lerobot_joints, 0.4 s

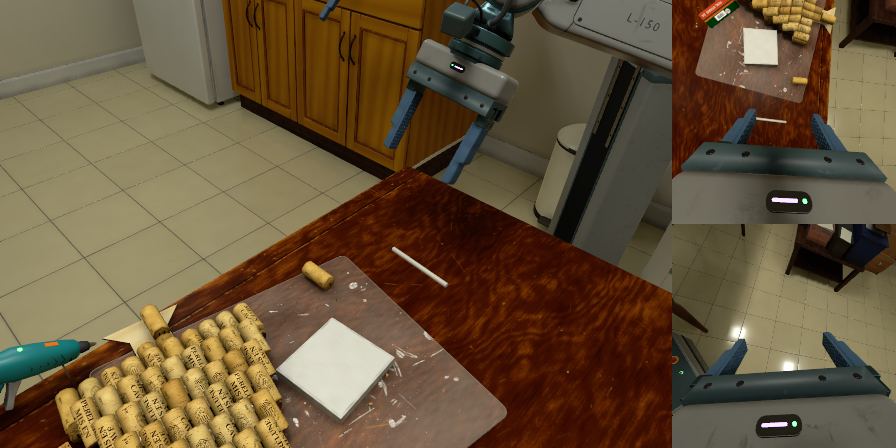R joints 5 17 105 41 -73 120, 582 -251 185, 54 41 -73, 81 -50 32, 110. L joints -17 36 126 14 -86 -115, 410 414 182, 39 24 -89, 69 -71 11, 79. Torso joints 885. Camera 525 933 485, -2 -78 -62, -100 1 2
{"right_j1.pos": 4.9, "right_j2.pos": 17.0, "right_j3.pos": 105.3, "right_j4.pos": 40.6, "right_j5.pos": -72.6, "right_j6.pos": 120.2, "right_grip.pos": 100, "left_j1.pos": -16.7, "left_j2.pos": 35.7, "left_j3.pos": 126.5, "left_j4.pos": 13.8, "left_j5.pos": -86.3, "left_j6.pos": -115.4, "left_grip.pos": 72, "t1.pos": 885.4}

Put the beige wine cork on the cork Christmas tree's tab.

{"right_j1.pos": 4.8, "right_j2.pos": 17.1, "right_j3.pos": 105.4, "right_j4.pos": 40.7, "right_j5.pos": -72.6, "right_j6.pos": 120.2, "right_grip.pos": 100, "left_j1.pos": -4.6, "left_j2.pos": 18.3, "left_j3.pos": 105.0, "left_j4.pos": -2.6, "left_j5.pos": -79.5, "left_j6.pos": -129.3, "left_grip.pos": 64, "t1.pos": 885.5}
